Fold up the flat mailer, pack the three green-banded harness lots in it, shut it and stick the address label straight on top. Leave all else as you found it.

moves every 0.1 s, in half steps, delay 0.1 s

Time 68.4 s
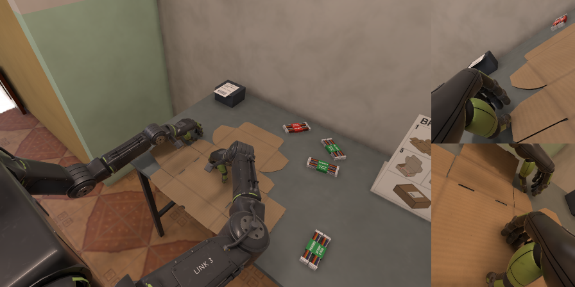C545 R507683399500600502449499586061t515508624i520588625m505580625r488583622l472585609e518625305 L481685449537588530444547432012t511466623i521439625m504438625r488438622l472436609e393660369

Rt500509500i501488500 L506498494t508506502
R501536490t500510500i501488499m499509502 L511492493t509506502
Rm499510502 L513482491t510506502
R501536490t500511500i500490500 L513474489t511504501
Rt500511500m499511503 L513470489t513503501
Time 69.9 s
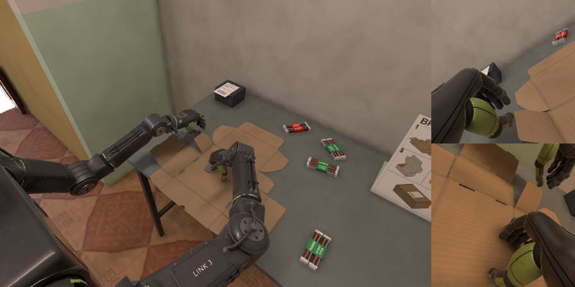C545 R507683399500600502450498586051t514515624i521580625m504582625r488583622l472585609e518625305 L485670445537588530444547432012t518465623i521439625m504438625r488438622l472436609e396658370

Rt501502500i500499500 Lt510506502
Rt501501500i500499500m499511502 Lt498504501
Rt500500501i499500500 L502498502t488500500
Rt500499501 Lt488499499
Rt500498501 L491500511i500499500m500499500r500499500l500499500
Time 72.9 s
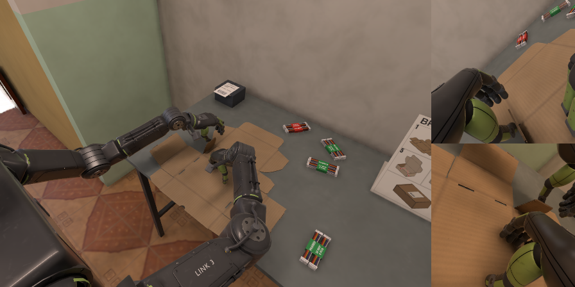C545 R507683399499600502449498586063t515505625i521584626m504583625r488583622l472585609e518625305 L503672435525595518422531446042t514483624i521426625m504426625r488425622l472423609e407647379

Rt499501500i500499499 L532522476500510500500
Rt499503500m498511502 L528528480500510500500t502501500i500498500m500498500
Rt499504499 L523536484498510500500t502501501i500499500r500499500l500499500
Rt499505500i500499500 L517534489498508500500
Rt500506500m498510503 L510520495
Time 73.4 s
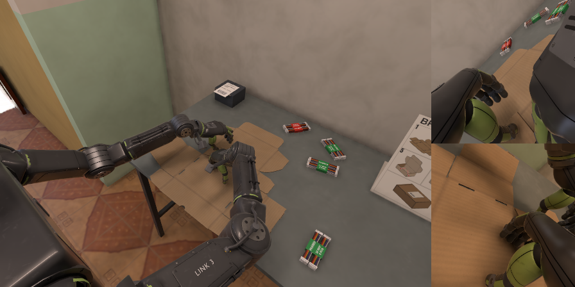C545 R507683399500600502449498586063t515506624i521584625m504584625r488583622l472585609e518625305 L510678430526595516418530452045t515484624i521424625m504424625r488424622l473422609e410647377

Ri500498500m498509503 L502506500t501499500
R501536492t500507500
Rt500508500
Rt500510500i500498500m499508503 Lt500499499
hold
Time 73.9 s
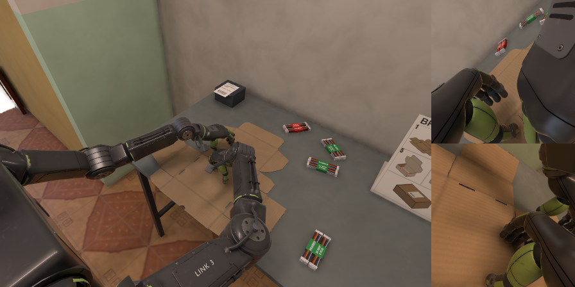C545 R507683399500600502449498586062t515506624i521583625m504584625r488583622l472585609e518625305 L511680429526595515417530454045t516484625i521424625m504423625r488423622l473421609e411647377

Rt500511500
Rt500512500i500498501m499507503 Lt500499500
Rt500513500 L502492502
Rt500513500m499506503 L502472502500494500500t499499500
Ri500498500 L498448506500490500500t499498500i500502500r500501500l500502500
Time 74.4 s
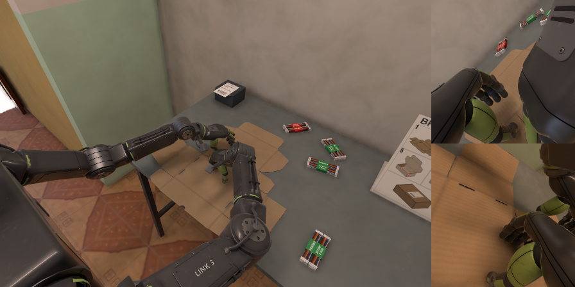C545 R507683399500600502449498586058t515510624i521582626m504584625r488583622l472585609e518625305 L511679429526595515417530453044t516482624i521424625m504423625r488423622l473421609e411647377

Rt500511500 L491436509500488500500t500493500i500504500m500502500
Rm498506503 L483430507500488498500t501487498i500507499m500504499r500502500e489490517
Rm498505503 L479430490t501482496i500510498m500506499e472490526
Rt500510499 L467438463498500496500t499505500i500498500m500500501e456506519
L449452432499506490500t499511502e436532499
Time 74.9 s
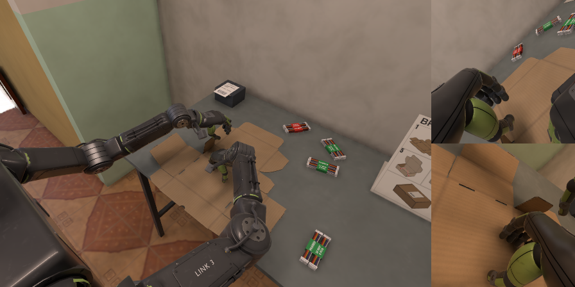C545 R507683399500600502449498586055t514512625i521581626m504583626r488583622l472585609e519625305 L506659427527595518422533446023t516468622i521432624m504428625r488425622l473423609e406646381

Rt501510499i500500499m499505502 L435470411499508488500
Rt501507499 L433488407497510486500
Ri500501500 L433500405497510486500t500501500m500500499
Rt501505500i500502501 L433506405497510488500
L433506405497510488500m500501500l500501500
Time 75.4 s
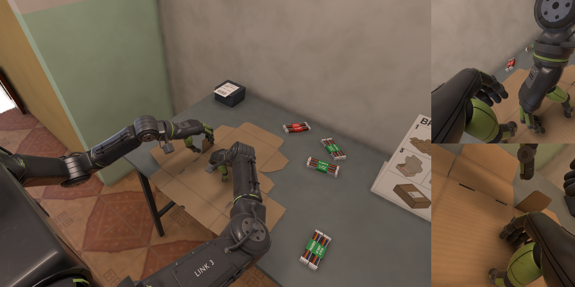C545 R507683399500600502449498586053t514515624i521581625m504584625r488583622l472585609e518625305 L488655401540590515423543452039t515480624i521426625m504426625r488425622l473423609e384658373

Rt501504500m499504502 L433506407497510486500
L435508409497508486500
Rt502503501i500502500m499503503 L439512413497508488500
Rt502502501 L442530417497508488500i500501500r500501500
Rt502501501 L446560422497508490500
